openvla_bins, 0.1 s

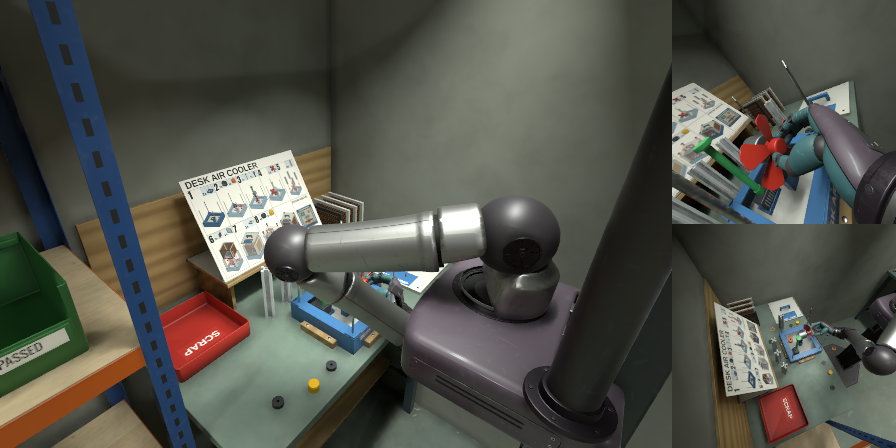R 85 166 982, -73 -6 68, 62 -48 62, 20, tips 15 27 124, 24 62 125, 6 62 125, -10 43 56, -22 42 51. Base. Camera 735, 1 -89 -46

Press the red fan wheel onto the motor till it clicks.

127 128 128 128 128 128 13 128 128 128 128 128 128 128 128 128 128 128 128 128 128 128 128 128 128
